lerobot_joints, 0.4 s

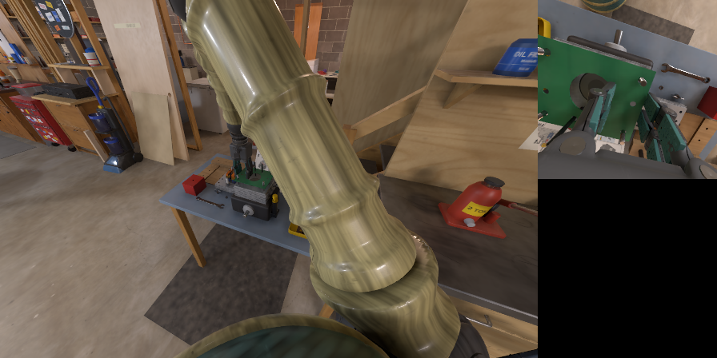R joints 141 -10 -18 102 27 -45 27, 748 -301 201, 0 0 -100, 81 58 0, 45. Torso joints 601. Base. Head -32 38. Camera 123 -46 682, 67 -42 -62, -53 -85 0
{"j1.pos": 141.2, "j2.pos": -9.6, "j3.pos": -17.9, "j4.pos": 102.1, "j5.pos": 26.5, "j6.pos": -45.2, "j7.pos": 26.7, "grip.pos": 40, "t1.pos": 600.9, "forward.pos": 0.0, "left.pos": 0.0, "turn_left.pos": 0.0, "pan.pos": -32.1, "tilt.pos": 38.0}

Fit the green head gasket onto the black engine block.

{"j1.pos": 140.5, "j2.pos": -9.3, "j3.pos": -17.7, "j4.pos": 102.2, "j5.pos": 26.7, "j6.pos": -44.3, "j7.pos": 26.6, "grip.pos": 31, "t1.pos": 600.9, "forward.pos": -0.1, "left.pos": 0.0, "turn_left.pos": 0.0, "pan.pos": -31.9, "tilt.pos": 37.9}
